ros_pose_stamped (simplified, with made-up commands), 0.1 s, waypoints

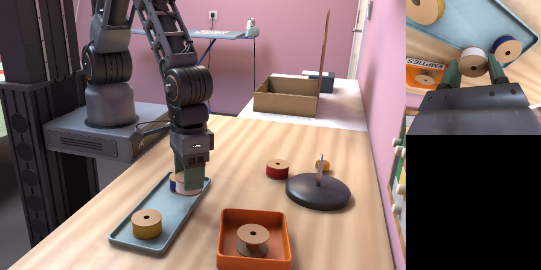R 409 -261 74, -1 0 -100, -63 77 0, 55. Base. Camera 657 -873 426, -31 88 -37, 94 34 0
pose: {position: {x: 0.4086, y: -0.2609, z: 0.0742}, orientation: {x: 0.337, y: -0.941, z: -0.001, w: 0.003}}
gripper: {position: 0.0548}
base: {forward: 0.0000, left: 0.0000, turn_left: 0.000}

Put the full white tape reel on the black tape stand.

pose: {position: {x: 0.4341, y: -0.2450, z: 0.0861}, orientation: {x: 0.302, y: -0.953, z: -0.001, w: 0.002}}
gripper: {position: 0.0510}
base: {forward: 0.0004, left: 0.0000, turn_left: 0.000}
